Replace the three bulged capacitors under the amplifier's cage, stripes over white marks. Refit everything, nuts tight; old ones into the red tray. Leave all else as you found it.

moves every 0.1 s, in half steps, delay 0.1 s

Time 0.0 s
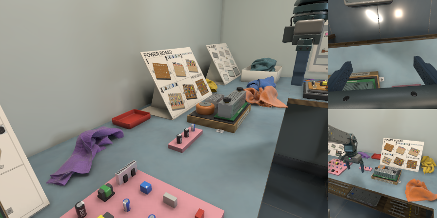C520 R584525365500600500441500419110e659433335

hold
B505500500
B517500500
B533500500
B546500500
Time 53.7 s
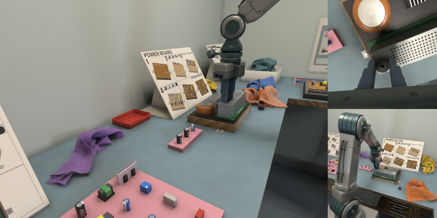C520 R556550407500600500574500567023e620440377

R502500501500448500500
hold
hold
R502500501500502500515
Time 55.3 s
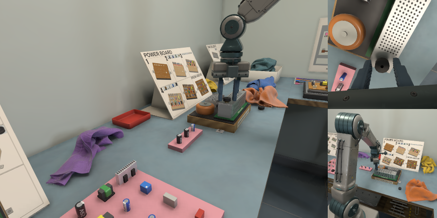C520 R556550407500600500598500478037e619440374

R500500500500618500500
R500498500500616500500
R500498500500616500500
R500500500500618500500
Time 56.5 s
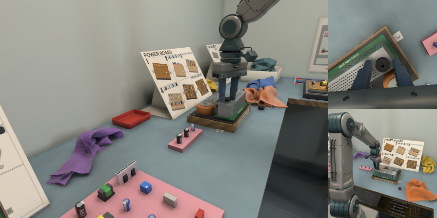C520 R556550407500600500405500470037e613440364

R500500500500618500500
R500500500500618500500
R500500500500616500500
R501500498499616502500
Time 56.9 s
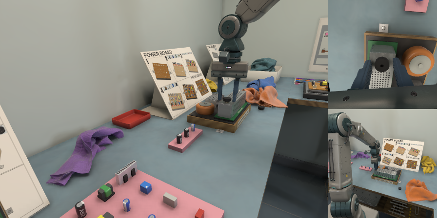C520 R556550407500600500416500554037e611440361

R502500501500618500500
R502500501500618500500
R500500500500618500500
R500500500500618500500
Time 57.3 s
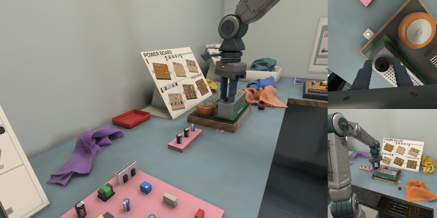C520 R556550407500600500487500599037e608441357

R500500500500616500500
R500500500500612500500e474512466
R500500500500574500500
R498500499500528500500
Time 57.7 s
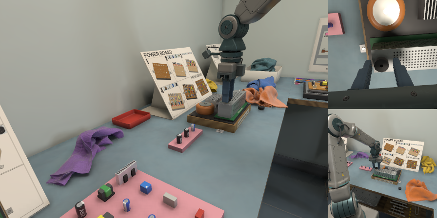C520 R556550407500600500564500577037e604442352

hold
hold
R500500500500498500479
hold
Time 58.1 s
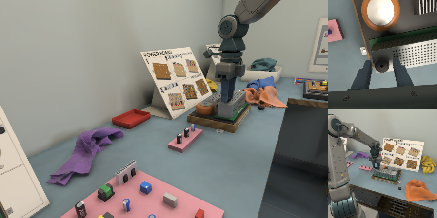C520 R556550407500600500568500574037e603443350

R500500500500500500500
hold
R502500501500496500500
R502500501500456500500
R502500501500412500500
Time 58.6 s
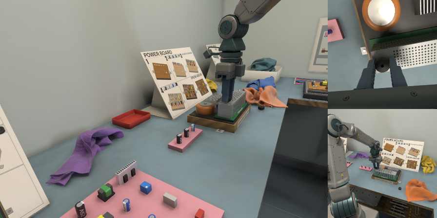C520 R556550407500600500566500575024e603443350

R502500501500388500500
R502500501500382500500
R502500501502382501500
R502500501502382501500
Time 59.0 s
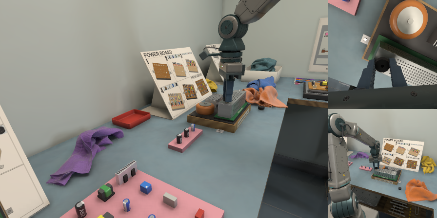C520 R556550407500600499499501600024e606441355

R500500500500382500500
R500500500501382498500
R502500501500382500500
R502500501500382500500
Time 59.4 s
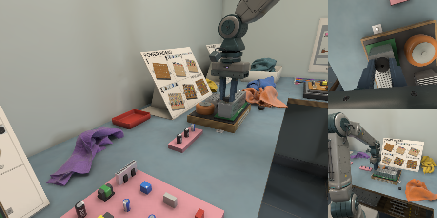C520 R556550407500600500423500563024e610440359

R502500501500382500500
R502500501502382501500
R502500501502382501500
R502500501500384500500
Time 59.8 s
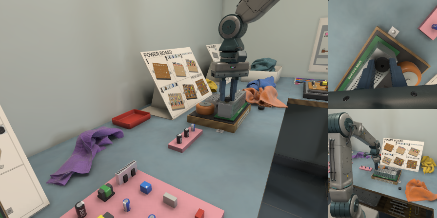C520 R556550407500600500402500481024e612440363

R502498501500384500500
R502498501500382500500
R502500501500382500500
R502500501502382501500
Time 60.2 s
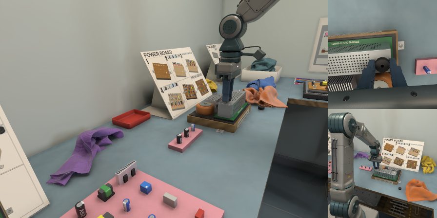C520 R556550407500600500451500413024e614439367

R502500501502382501500
R502500501500382500500
R502500501501384498500e505500508
R502500501503384499500
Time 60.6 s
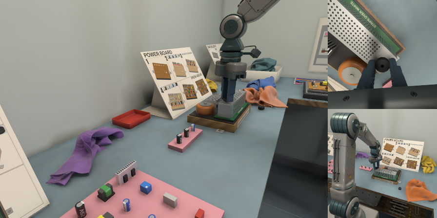C520 R556550407500600500535500406024e617439370

R502500501502382501500
R502498501500382500500
R502498501502382501500
R502498501502382501500
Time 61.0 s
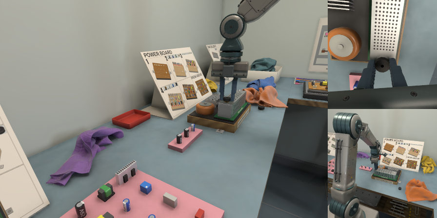C520 R556550407500600500594500466024e618440372

R502498501502382501500
R502498501502384501500
R502498501500400500500
R502498501500416500500
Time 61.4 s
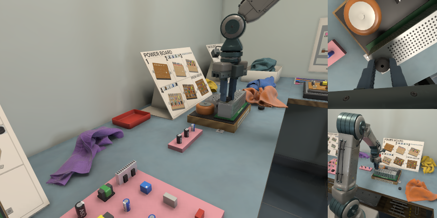C520 R556550407500600500587500550024e620440376

R502500501500426500500
R502498501500448500500e508502517
R502498501500478500500
hold
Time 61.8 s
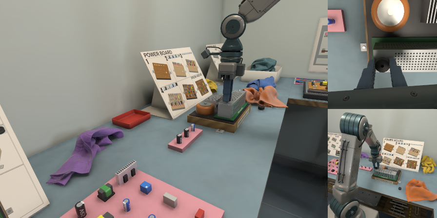C520 R556550407500600500549500587024e622440379

hold
R502498501500500500514
R502498501500500500513
hold
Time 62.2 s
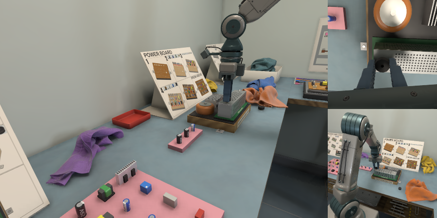C520 R556550407500600500547500588024e622440379

R498500499
R498500499500516500500
R500500500500558500500
R500500500500598500500
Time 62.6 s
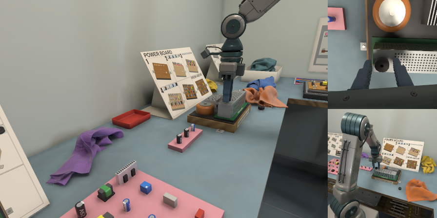C520 R556550407500600500551500586037e622440379

R500500500500616500500
R500500500500618500500
R500500500500618500500
R500500500500616500500
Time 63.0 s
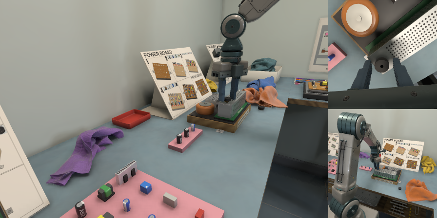C520 R556550407500600500597500525037e620440375

R500500500500616500500
R500500500500618500500
R500500500498618499500
R500500500498618499500
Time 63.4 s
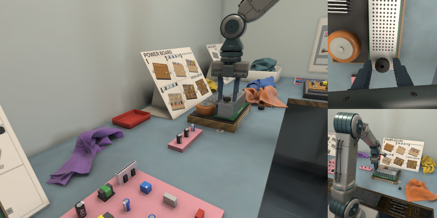C520 R556550407500600500581500442037e618439372

R500500500500618500500
R500500500500616500500
R500500500500616500500
R500500500500618500500
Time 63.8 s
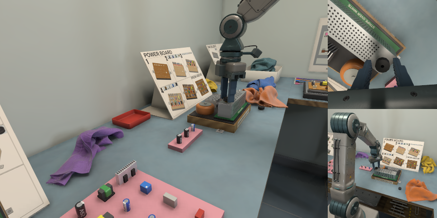C520 R556550407500600500508500400037e616439369

R500500500500618500500
R500500500500618500500
R500500500500618500500
R500500500500616500500
